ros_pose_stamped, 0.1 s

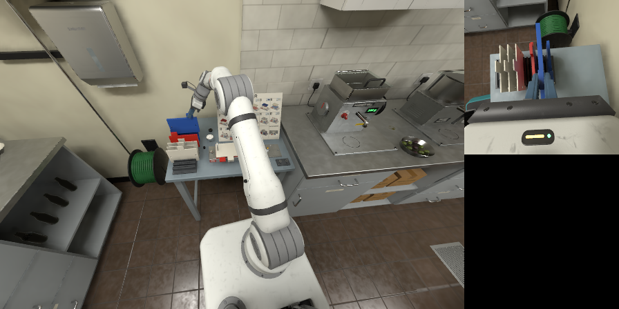R 760 194 1093, 8 56 -83, 99 -13 1, 10. Base. Camera 0 132 1620, 62 -15 -77, -23 -97 0
pose: {position: {x: 0.7604, y: 0.1935, z: 1.0927}, orientation: {x: -0.718, y: -0.630, z: -0.224, w: 0.191}}
gripper: {position: 0.0096}
base: {forward: 0.0000, left: 0.0000, turn_left: 0.000}

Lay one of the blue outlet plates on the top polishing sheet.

pose: {position: {x: 0.7471, y: 0.1789, z: 1.1346}, orientation: {x: -0.720, y: -0.640, z: -0.226, w: 0.145}}
gripper: {position: 0.0000}
